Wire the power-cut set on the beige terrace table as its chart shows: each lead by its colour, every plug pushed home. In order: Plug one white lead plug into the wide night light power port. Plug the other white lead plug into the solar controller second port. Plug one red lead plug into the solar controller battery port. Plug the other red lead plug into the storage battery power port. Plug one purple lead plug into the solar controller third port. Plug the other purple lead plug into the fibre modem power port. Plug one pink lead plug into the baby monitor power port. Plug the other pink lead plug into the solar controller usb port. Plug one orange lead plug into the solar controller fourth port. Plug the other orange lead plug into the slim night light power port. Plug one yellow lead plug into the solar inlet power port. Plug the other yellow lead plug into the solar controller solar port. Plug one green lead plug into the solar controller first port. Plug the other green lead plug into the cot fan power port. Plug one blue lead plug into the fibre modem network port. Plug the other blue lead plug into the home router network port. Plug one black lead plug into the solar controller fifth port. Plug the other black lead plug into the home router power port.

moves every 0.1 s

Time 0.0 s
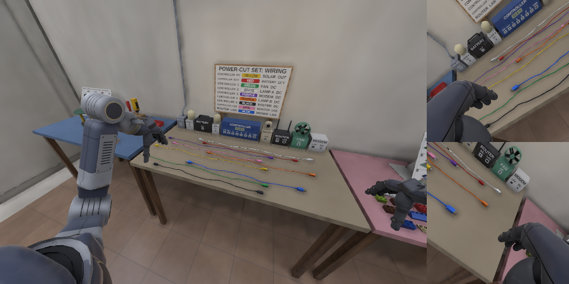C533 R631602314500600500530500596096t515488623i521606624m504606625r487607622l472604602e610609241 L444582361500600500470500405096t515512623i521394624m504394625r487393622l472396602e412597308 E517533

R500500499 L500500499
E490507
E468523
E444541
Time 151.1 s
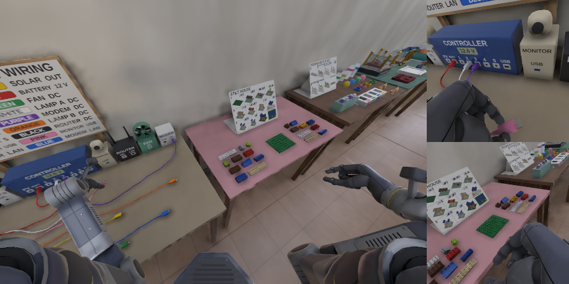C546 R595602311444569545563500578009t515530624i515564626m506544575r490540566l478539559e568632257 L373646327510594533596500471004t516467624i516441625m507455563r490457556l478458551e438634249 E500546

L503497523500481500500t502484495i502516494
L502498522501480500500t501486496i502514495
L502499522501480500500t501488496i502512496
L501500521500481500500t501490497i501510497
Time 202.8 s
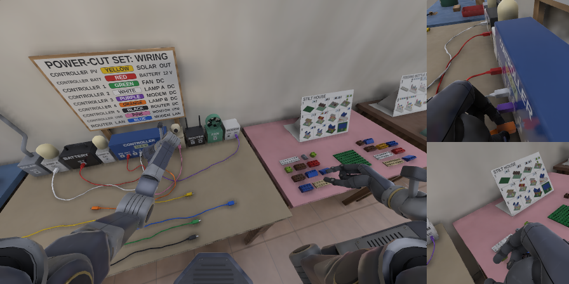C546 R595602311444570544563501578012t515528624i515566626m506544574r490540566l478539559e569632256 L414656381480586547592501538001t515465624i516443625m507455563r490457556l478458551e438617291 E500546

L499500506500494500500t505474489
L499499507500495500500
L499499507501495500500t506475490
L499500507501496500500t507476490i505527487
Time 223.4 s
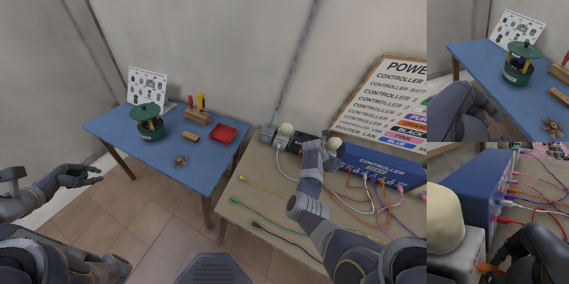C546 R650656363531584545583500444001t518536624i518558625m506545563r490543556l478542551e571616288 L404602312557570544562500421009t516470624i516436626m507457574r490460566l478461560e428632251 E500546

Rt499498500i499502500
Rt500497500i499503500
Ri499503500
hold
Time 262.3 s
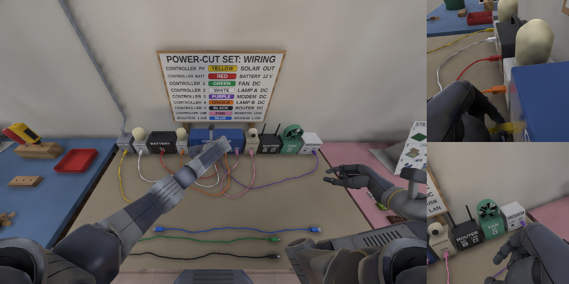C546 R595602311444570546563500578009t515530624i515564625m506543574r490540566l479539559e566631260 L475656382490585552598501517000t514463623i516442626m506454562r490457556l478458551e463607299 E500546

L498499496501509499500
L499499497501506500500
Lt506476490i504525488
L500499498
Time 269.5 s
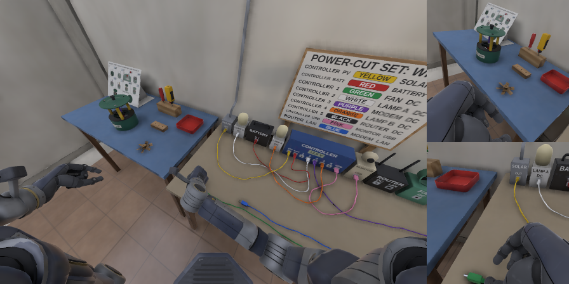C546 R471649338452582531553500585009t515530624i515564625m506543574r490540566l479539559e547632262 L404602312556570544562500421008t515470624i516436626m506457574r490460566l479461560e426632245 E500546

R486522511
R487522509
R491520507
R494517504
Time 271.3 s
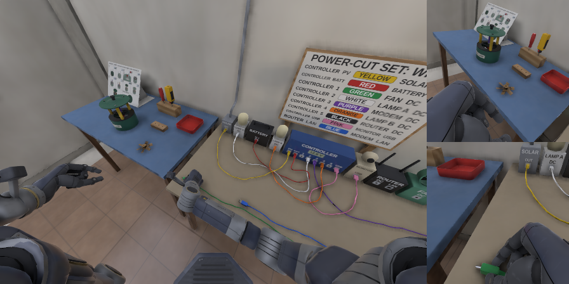C546 R465663343451582531553500585002t516535625i515560626m506543574r490540566l479539559e544630266 L404602312556570544562500421008t515470624i516436626m506457574r490460566l479461560e426632245 E500546

Rt501515494i502487495m500500497r500500497l500500498
Rt501517493i503484494l501500497
Rt500510497i501491497m500500497r500500497
Rt500507498i501493498m500500497r500500497l501501497
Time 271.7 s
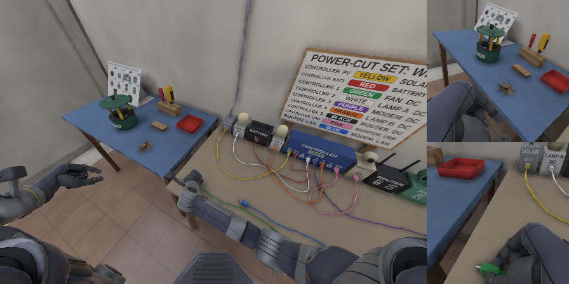C546 R466663343451582531553500585000t516536624i516559625m506544571r490540563l479539557e544630266 L404602312556570544562500421008t515470624i516436626m506457574r490460566l479461560e426632245 E500546

Rm500500497r500500497
Rm500500497r500500497l500500498
R502495499m500500497r500500497l500500498
R505486498
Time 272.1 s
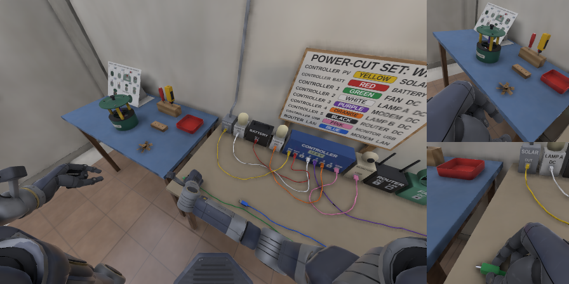C546 R466662343452582531553500585001t516536624i516559625m506544568r490540560l479540554e544630266 L404602312556570544562500421008t515470624i516436626m506457574r490460566l479461560e426632245 E500546

R513476498t500507498i501493498m500500497r500501497l500501498
R523470498500503500500m500500497
R534469499500506500500
R542471500500509500500t500509497i501492497m500501498r499501499l500501499
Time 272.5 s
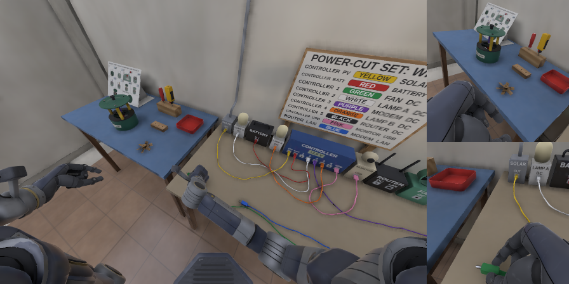C546 R475650343453582533557500582001t515536624i516560625m506544564r491541557l479541552e548632262 L404602312556570544562500421008t515470624i516436626m506457574r490460566l479461560e426632245 E500546

R547475499500510500500t501510497i502490497
R550479500500511500500t501512496i502488496r499501499
R552482501500512500500t501513495i502487495r500501499
R552485501500512500500t501515494i502485494
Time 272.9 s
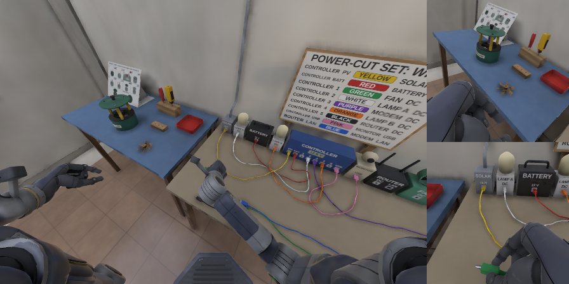C546 R497641343458582540569500572001t515536624i516559625m506545563r490542556l478541551e552634255 L404602312556570544562500421008t515470624i516436626m506457574r490460566l479461560e426632245 E500546

R553487501500512500500t502516494
R553489502500513500500
R553491503500513499500t501513496i502488496
R553492503500513499500t501515495i502486495
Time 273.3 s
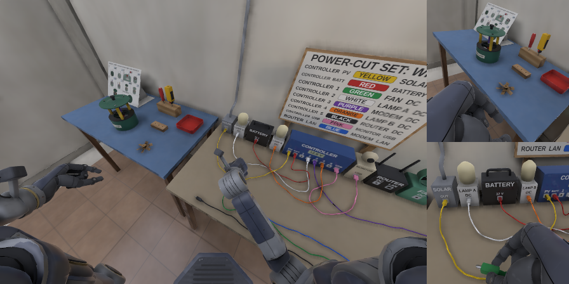C546 R520636344467582547581500558001t516536624i516559625m506545563r490542556l478541551e553635248 L404602312556570544562500421008t515470624i516436626m506457574r490460566l479461560e426632245 E500546

R554494503500513500500t501510497i502491497m500500499
R554495503500514500500t501506498i501494498
R553496503500514500500
R553497504500515500500m500500501
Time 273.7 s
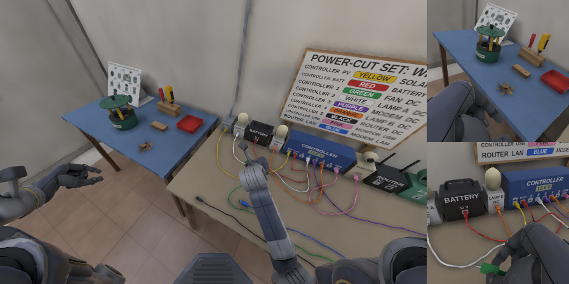C546 R544634346477582552592500540001t516536624i516559625m507545562r490542556l478541551e554635246 L404602312556570544562500421008t515470624i516436626m506457574r490460566l479461560e426632245 E500546

R553498505500515500500
R553500505500515499500
R553502505500516499500
R553502506500517500500
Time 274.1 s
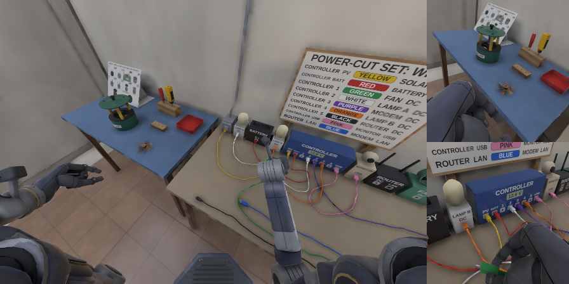C546 R568634348490582556598500518001t516536624i516559625m507545563r490542556l478541551e554635249 L404602312556570544562500421008t515470624i516436626m506457574r490460566l479461560e426632245 E500546

R553503507500517500500
R552505507500518500500t500507498e508497518
R551508508500519499500t500508498i501492498e510496520
R549509509500519499500t500507498i501494498
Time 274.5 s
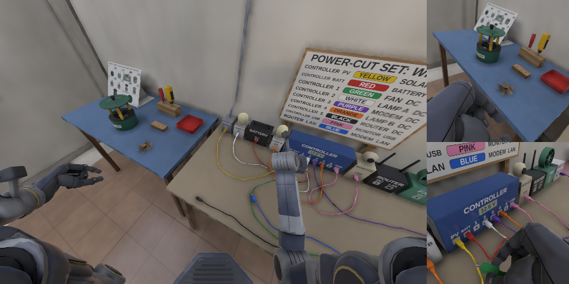C546 R591636352505582557600500491001t516536624i516559625m507545563r490542556l478541551e557633257 L404602312556570544562500421008t515470624i516436626m506457574r490460566l479461560e426632245 E500546

R546511510500519500500i501493498
R542512511500519500500t500509497i501491497
R538515512500519500500t501511497i502489497
R533517513500519500500t500512496i502488496m500500499
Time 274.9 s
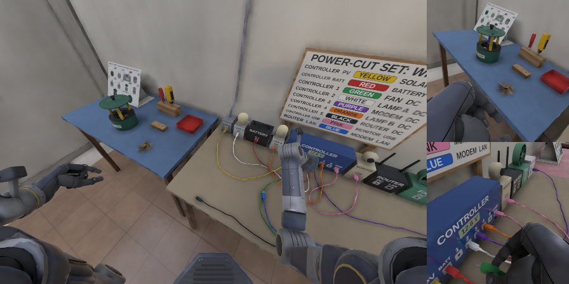C546 R611642357520582553593500463001t516536624i516559625m507545563r490542556l478541551e560630268 L404602312556570544562500421008t515470624i516436626m506457574r490460566l479461560e426632245 E500546

R526519513500517499500t501514496i503486495
R518520514500513499500t501515495i503484494
R511519513501508500500
R505517512
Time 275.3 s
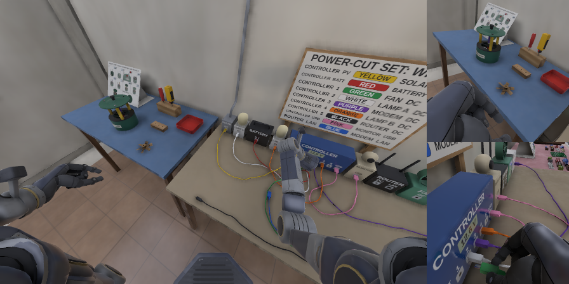C546 R619650362531582548584500446000t516536624i517559625m507545562r490542556l478541551e563624278 L404602312556570544562500421008t515470624i516436626m506457574r490460566l479461560e426632245 E500546

R501515510
R498511508500500500500
R498506504t502513496i501487495
R499502501t501507498i500492497
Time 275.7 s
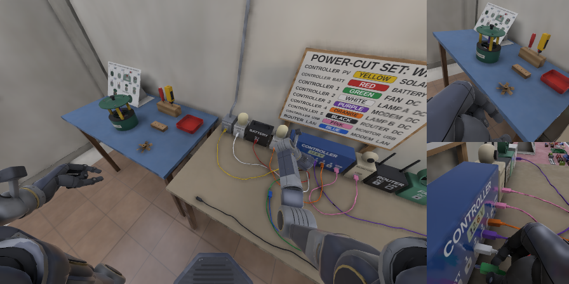C546 R620656366531582547583500445001t516536624i517559625m507545562r490542556l478541551e563622281 L404602312556570544562500421008t515470624i516436626m506457574r490460566l479461560e426632245 E500546

Rt501506498i500494498
Ri500494498m500500501
hold
R501499501499499501500
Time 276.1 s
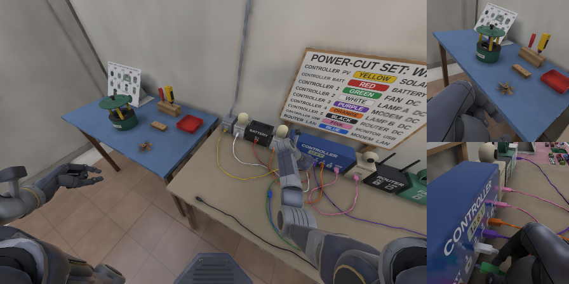C546 R620656367531582548583500445001t516536624i516559625m507545563r490542556l478541551e563622281 L404602312556570544562500421008t515470624i516436626m506457574r490460566l479461560e426632245 E500546

R502498504496499502500
R503498505496499502500
R503499505
R503500503
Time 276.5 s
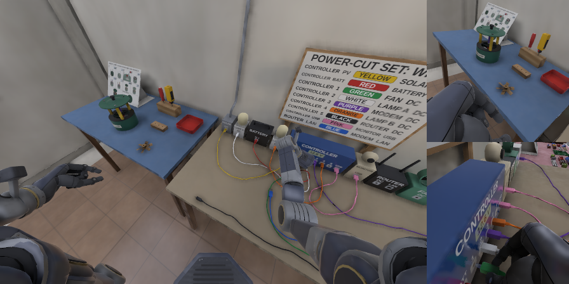C546 R621656369529585544584500446001t516536624i516559625m507545563r490542556l478541551e564620285 L404602312556570544562500421008t515470624i516436626m506457574r490460566l479461560e426632245 E500546

R503499503
R502499502
hold
Rt502508497i501492497
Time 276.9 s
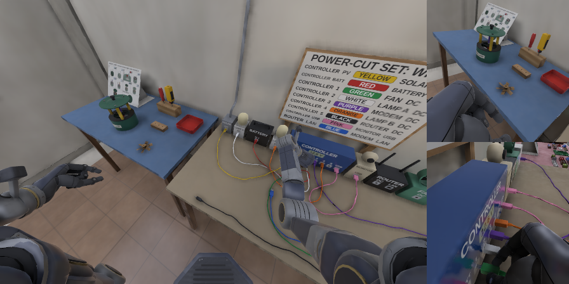C546 R621656370529585544584500446001t515536624i516560625m507545563r490542556l478541551e565619286 L404602312556570544562500421008t515470624i516436626m506457574r490460566l479461560e426632245 E500546

Rt502510497i502490497
Rt502511496i502488496
R501500501500501500500t503518494i503482493
R501500502500502500500t504524490i505476489
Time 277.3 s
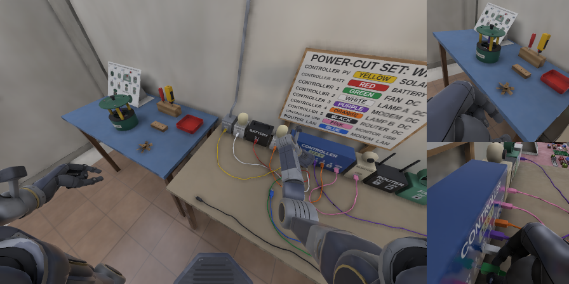C546 R621656370529585544584500445001t515536624i516559625m507545563r490542556l478541551e565619286 L404602312556570544562500421008t515470624i516436626m506457574r490460566l479461560e426632245 E500546

R502500504500504500500t504524490i505476489
R502500505500505500500t504524490
R502499506501505500500t505524490
R502499507501505500500m500500499
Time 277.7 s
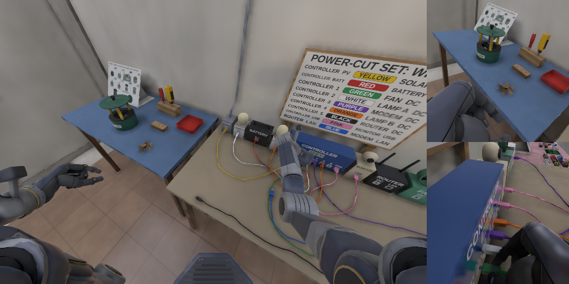C546 R622656371532585542580500440000t513537623i516559625m507545563r490542556l478541551e565616290 L404602312556570544562500421008t515470624i516436626m506457574r490460566l479461560e426632245 E500546

R502500507500505500500
R502500508500504499500
R502500507501502499500
R502499504501501500500t508523490
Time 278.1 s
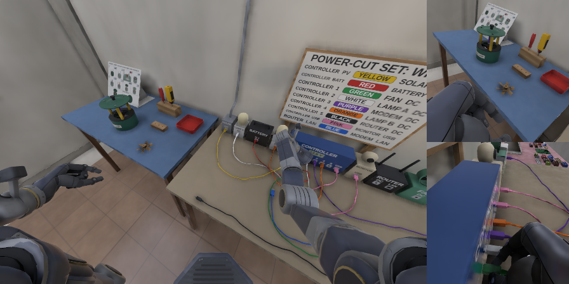C546 R622656372535585539576499435000t512538623i516559625m507545562r490542556l478541551e565612295 L404602312556570544562500421008t515470624i516436626m506457574r490460566l479461560e426632245 E500546

hold
hold
R501500501501495500500
R501500498501491500500
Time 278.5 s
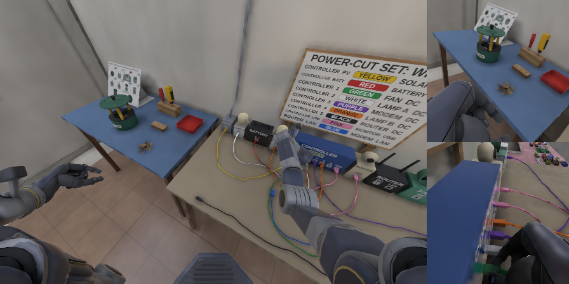C546 R622656372534585540577499436000t513538623i516559625m507545562r490542556l478541551e565613293 L404602312556570544562500421008t515470624i516436626m506457574r490460566l479461560e426632245 E500546

R501500496501490500500
R500500495500491500500
R500500496500495500500t506521492i504479491
R500499497t504513496i502487495r500501499l500501499
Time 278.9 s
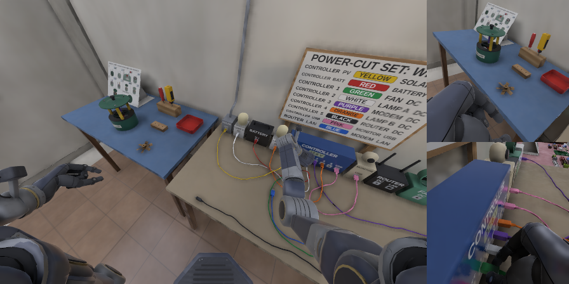C546 R622656371529585544584500446000t516537624i516559625m507545562r490542556l478541551e565618287 L404602312556570544562500421008t515470624i516436626m506457574r490460566l479461560e425632245 E500546

Rt504515495i503485494
Rt503514495i502487495
Rt502511496i501490496 L500500499
Rt501504499i500497499 L498504500500501500500
R499497497t500499500i500501500 L497509502500502501500
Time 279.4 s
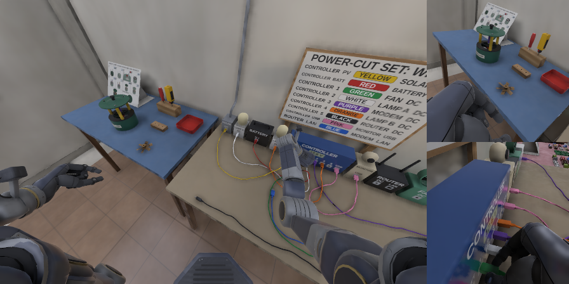C546 R622656371528585544584500446001t517535624i516559625m507545562r490543555l478542550e565618287 L404602313556570544561500421008t515470624i516436626m506457574r490460566l479461560e426632245 E500546

R497487492t500498500i500502500 L495512503500503501500
R494475487t500497500i500503500 L494514504499505501500
R490465480501497500500t500497500m500500501r500499501l500499501 L493516505499506501500
R487461473501494499500t499496500m500500502r500498504l500500503 L492518507499506502500
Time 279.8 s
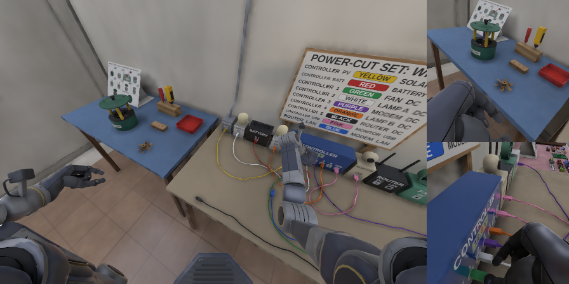C546 R620648367528585545584500446005t517533624i516561625m507545562r490543555l478542550e564622283 L402608314558571540557500418008t515470624i516436626m506457574r490460566l479461560e427632245 E500546

R487461469501488499500t498497500i499501501m500499507r500497505l500498503 L492519507499507502500
R487463468502483499500i499501501m500499505r500498506l501498506 L492518507499508502500
R488467468503482499500m500499507l500499503 L492518507499508502500
R489471470503481499500m500500505l500500502 L493518507499508503500
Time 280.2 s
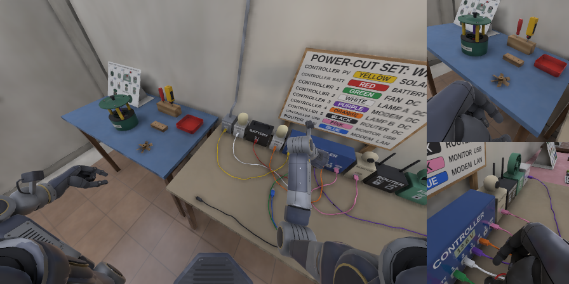C546 R613630352518583553594500467009t515529624i515564626m507543569r490540562l478540556e561629269 L398617318561573531545500411008t515470624i516436626m506457574r490460566l479461560e425632246 E500546

R490474472503481499500m499500505r500500502l500500502 L493517507499508503500
R490476473504481499500r500500502 L493516506499508503500
R490477474504481500500m500500502r500500502 L493516506499508502500
R491479474503481500500m500500501r500500502l500500501 L493516506499508502500
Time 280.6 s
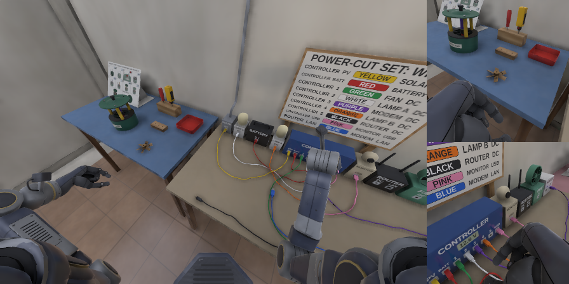C546 R608619341503580560600500496009t515529624i515564626m506543573r490540564l478540558e559633258 L395625321561576522534500406008t515470624i516436626m506457574r490460566l479461560e422630247 E500546

R492481475503481500500r500500502 L494516507500508503500
R492482476503482501500 L494516507500508503500
R492483477503481501500l501499501 L494516506500508503500
R492483477503481501500 L494516505500508503500
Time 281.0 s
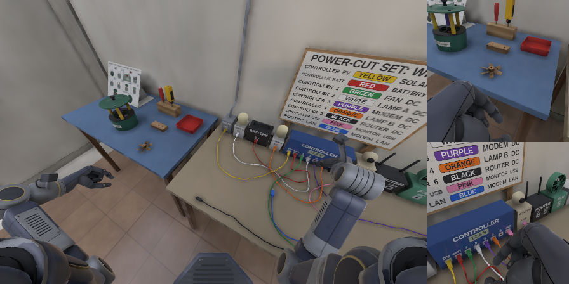C546 R603611331485577562597500524009t515529624i515563626m506543574r490540566l478540559e558634252 L392632324560578514522500402008t515470624i516436626m506457574r490460566l479461560e418629249 E500546

R493484478503481501500i500501500 L495515505499507502500
R493485479503481501500 L496513504499507502500
R493487479503481502500 L496512504500506502500
R493488480503480502500 L497511503500505502500
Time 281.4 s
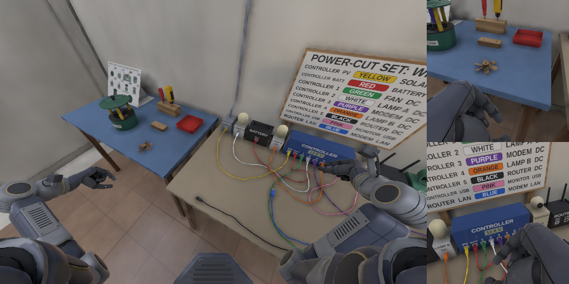C546 R599605321467574559587500550009t515529624i515564626m506543574r490540566l479539559e561633253 L390638326559580506511500401008t515470624i516436626m506457574r490460566l479461560e414627251 E500546

R493490481503481502500e516496506 L498510502500505502500
R494492483502482503500e518496505 L498509502500504502500
R495494486502484502500 L498508502500503501500
R497497489501487502500 L499507501500503501500
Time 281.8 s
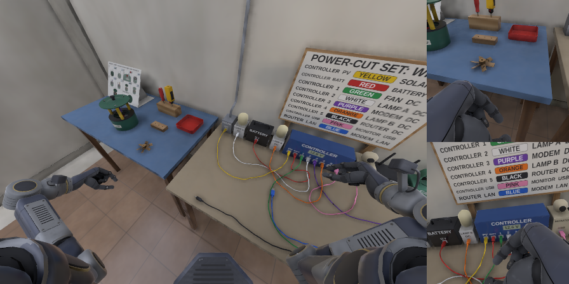C546 R596601314452571551572500569009t515529624i515564626m506543574r490540566l479539559e567632255 L389642327558581503505500400008t515470624i516436626m506457574r490460566l479461560e413626252 E500546

R498501492501491502500 L499507500
R498503495501494501500 L499506500
R499503497
R500501498500499501500
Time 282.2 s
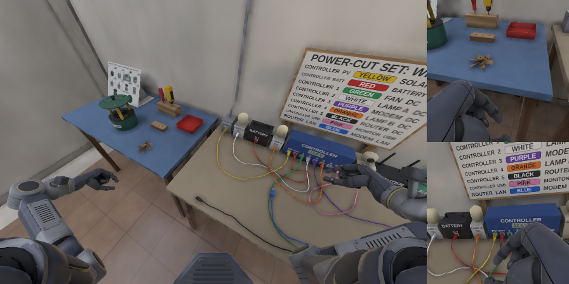C546 R595602311444570546563499578009t515529624i515564626m506543574r490540566l479539559e568632256 L389645327558582502503500400008t515470624i516436626m506457574r490460566l479461560e413626252 E500546

hold
R501500500500500500500
L500500499
hold
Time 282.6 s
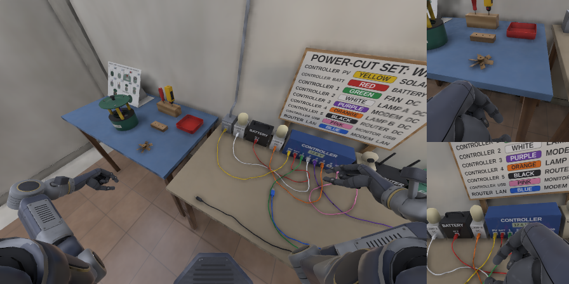C546 R595602311444569545563500578009t515529624i515564626m506543574r490540566l479539559e568632256 L389645327557582502503500400008t515470624i516436626m506457574r490460566l479461560e413626252 E500546

hold
hold
L500500499
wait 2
B500499499
B498495498
B496489496
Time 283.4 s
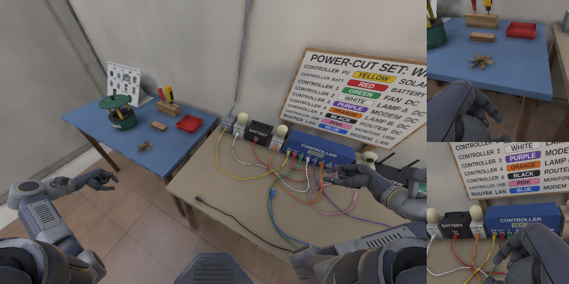C546 R595602311444569545563500578009t515529624i515564626m506543574r490540566l479539559e569632255 L389645327558582502503500400008t515470624i516436626m506457574r490460566l479461560e413626252 E500546

B494484493
R503501498 B492479491
B490473489
B488468486
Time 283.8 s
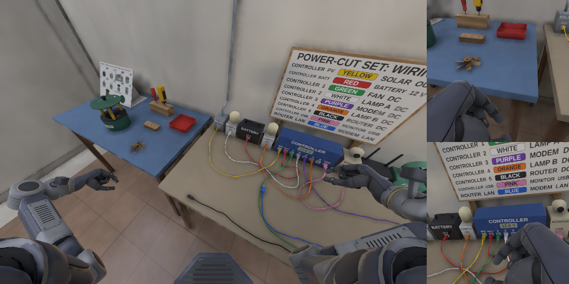C546 R595602311444569545563500578009t515529624i515564626m506543574r490540566l479539559e569632255 L389645327558582502503500400008t515470624i516436626m506457574r490460566l479461560e413626252 E500546

B486464484
B484459483
B482455481
B481451479
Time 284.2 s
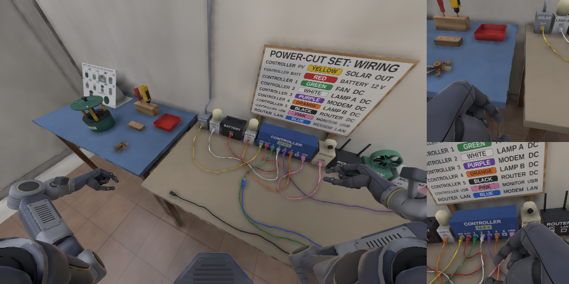C546 R595602311444569545563500578009t515529624i515564626m506543574r490540566l479539559e568632255 L389645327558582502503500400008t515470624i516436626m506457574r490460566l479461560e413626252 E500546

B479447477
B478444476
B477441474
B476438473
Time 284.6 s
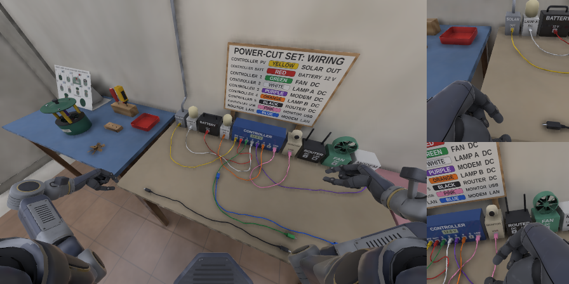C546 R595602311444569545563500578009t515529624i515564626m506543574r490540566l479539559e568632256 L389645327558582502503500400008t515470624i516436626m506457574r490460566l479461560e413626252 E500546

B474436472
B474435472
B473433471
B473432471
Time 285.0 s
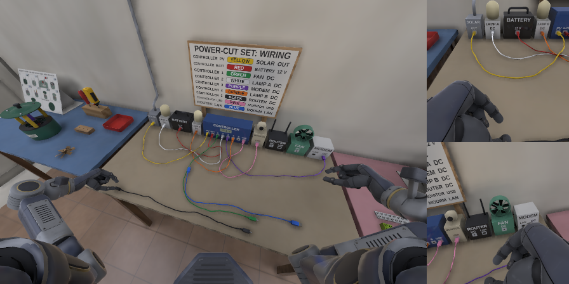C546 R595602311444569545563500578009t515529624i515564626m506543574r490540566l479539559e568632256 L389645327558582502503500400008t515470624i516436626m506457574r490460566l479461560e413626252 E500546

B473432471
R500500499 B473432471
B473432470
B473433471
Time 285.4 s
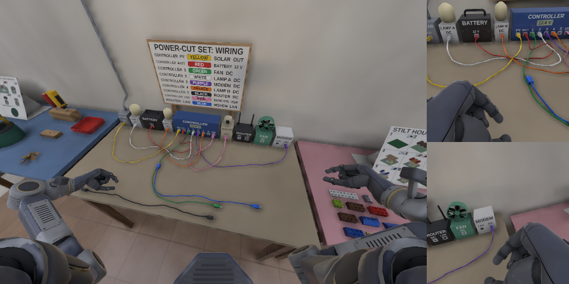C546 R595602311444569545563500578009t515529624i515564626m506543574r490540566l479539559e568632256 L389645327557582502503500400008t515470624i516436626m506457574r490460566l479461560e413626252 E500546

B474434472
B474436472
B475438473
B477441474
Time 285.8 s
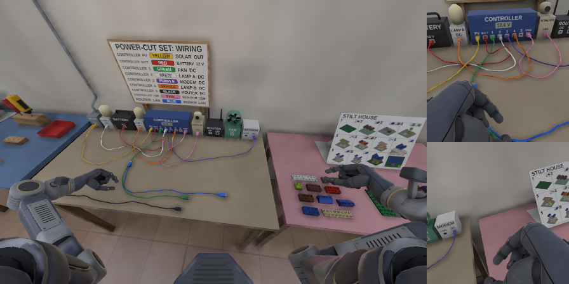C546 R595602311444569545563500578009t515529624i515564626m506543574r490540566l479539559e568632256 L389645327557582502503500400008t515470624i516436626m506457574r490460566l479461560e412626252 E500546

B478444476
L499500500 B479447477
B481450479
B482454480
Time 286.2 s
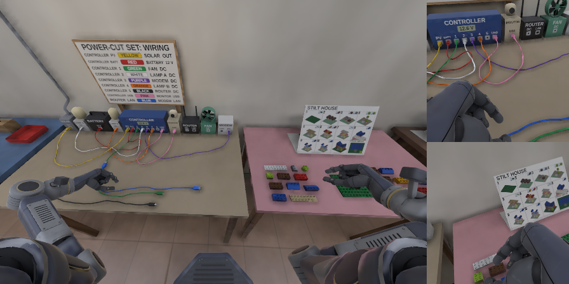C546 R595602312444569545563500578009t515529624i515564626m506543574r490540566l479539559e568632256 L389645327557582502503500400008t515470624i516436626m506457574r490460566l479461560e412626252 E500546

B484459482
B486464484
B488468487
B490473489
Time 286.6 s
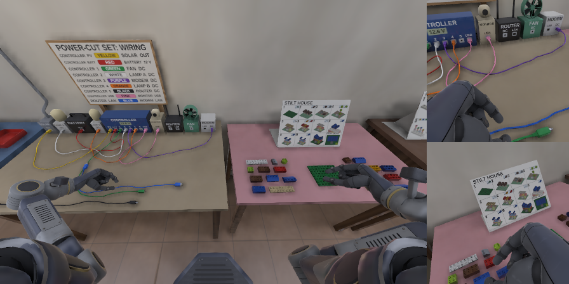C546 R595602311444569545563500578009t515529624i515564626m506543574r490540566l479539559e568632256 L389645327557582502503500400008t515470624i516436626m506457574r490460566l479461560e412626252 E500546

B492478491
B494484493
B496489495
B498494497
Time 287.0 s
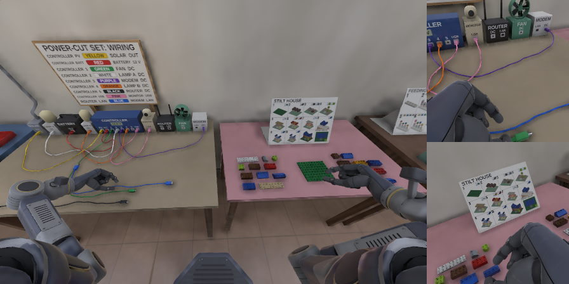C546 R595602312444569545563500578009t515529624i515564626m506543574r490540566l479539559e568632256 L388645327557582502503500400008t515470624i516436626m506457574r490460566l479461560e412626252 E500546

hold
hold
hold
hold
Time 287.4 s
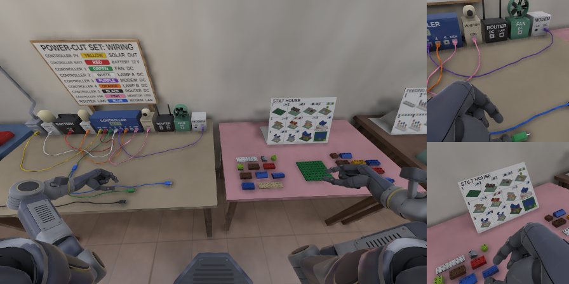C546 R595602311444569545563500578009t515529624i515564626m506543574r490540566l479539559e568632255 L389645327558582502503500400008t515470624i516436626m506457574r490460566l479461560e413626252 E500546

hold
L505506500
L510513500500499500500
L514518501500497500500
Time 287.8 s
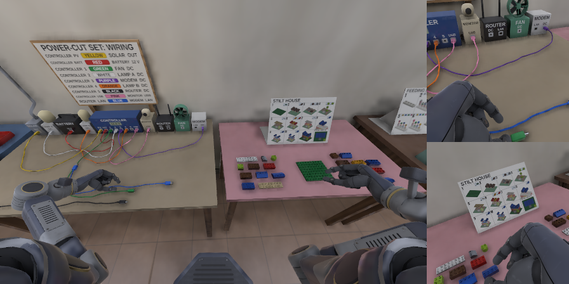C546 R595602311444569545563500578009t515529624i515564626m506543574r490540566l479539559e568632256 L391648327557582502504500400008t515470624i516436626m506457574r490460566l479461560e415627251 E500546

L516520501500497500500
L514520501500498500500
L510518500
L507516500
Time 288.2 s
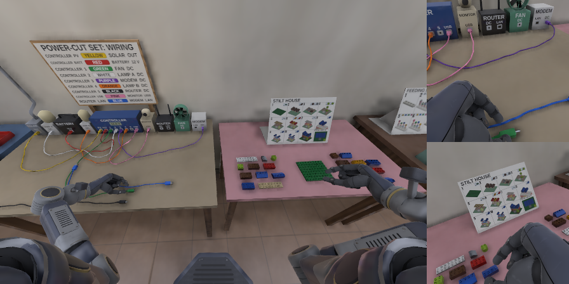C546 R595602311444569545563500578009t515529624i515564626m506543574r490540566l479539559e568632256 L396656328558582504507500400008t515470624i516436626m506457574r490460566l479461560e421630249 E500546

L504513500
L502510499
L500508499
L500504499
